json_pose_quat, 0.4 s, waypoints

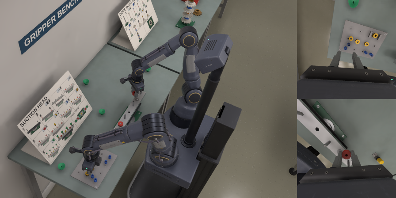R 373 -112 122, 1 -1 -100, 83 -56 1, 27. L 334 427 132, 0 0 -100, 18 -98 0, 37. Base. Camera -67 1016 1571, 19 -60 -77, -90 -43 12
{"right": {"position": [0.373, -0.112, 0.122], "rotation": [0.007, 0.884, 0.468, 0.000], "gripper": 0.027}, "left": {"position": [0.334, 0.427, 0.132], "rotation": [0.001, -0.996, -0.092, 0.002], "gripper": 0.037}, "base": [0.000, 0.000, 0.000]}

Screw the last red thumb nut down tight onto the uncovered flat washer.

{"right": {"position": [0.348, -0.102, 0.122], "rotation": [0.004, 0.829, 0.560, -0.002], "gripper": 0.000}}
